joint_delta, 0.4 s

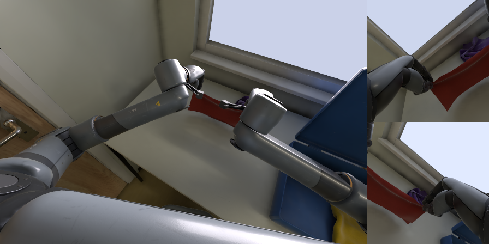R joints 23 48 -48 135 -2 -99 81, 504 -159 958, 23 -8 -97, 91 -33 24, 0, tips 16 38 124, 24 51 125, 6 51 125, -13 47 121. L joints 31 38 -45 119 15 -69 46, 578 40 957, 23 -8 -97, -91 34 -24, 0, tips 17 -39 123, 24 -51 124, 6 -49 124, -13 -48 121. Torso joints 654. Base. Head 10 56. Camera 120 12 1397, 55 10 -83, 17 -99 0

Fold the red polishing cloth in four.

R491485489544500445501500t505527488i499483493m500492496r499500500 L479531506565519458509500t503474488i499514493m500508496r500500500 T498 B500500500
